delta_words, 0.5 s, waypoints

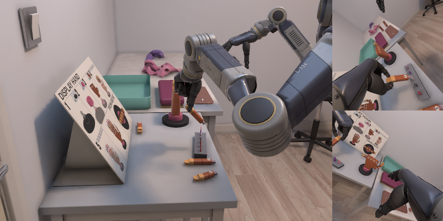R 270 273 1160, -19 98 1, -98 -20 8, 96, tips 15 -12 123, 21 106 124, 4 106 125, -13 107 122, -28 104 102. L 75 341 861, -11 99 -1, 6 0 -100, 5, tips 15 -33 124, 16 -62 125, 6 -45 63, -10 -42 57, -22 -41 51. Base. Camera 494, 0 38 92, 100 0 0

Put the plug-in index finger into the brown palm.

R right 0 tipaway 0 L left 11 up 69 away 180 tipnear 2 tipleft 32 close 5t501490497i501510497m500500500r500500500l501501501 B500500500
